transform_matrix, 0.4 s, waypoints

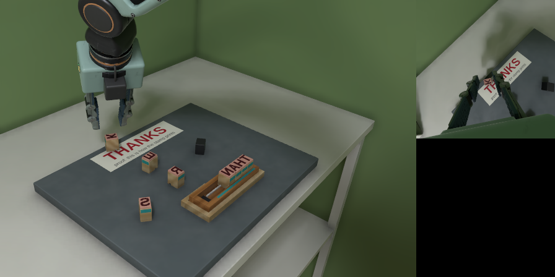R 789 71 94, 47 -10 -88, -21 -98 0, 38. Camera 122 300 493, 70 -48 -54, -54 -84 6
matrix: 0.859 -0.213 0.466 0.789 -0.188 -0.977 -0.101 0.071 0.477 -0.001 -0.879 0.094; gripper: 0.038

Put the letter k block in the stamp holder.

matrix: 0.865 -0.205 0.458 0.788 -0.180 -0.979 -0.097 0.071 0.469 0.001 -0.883 0.063
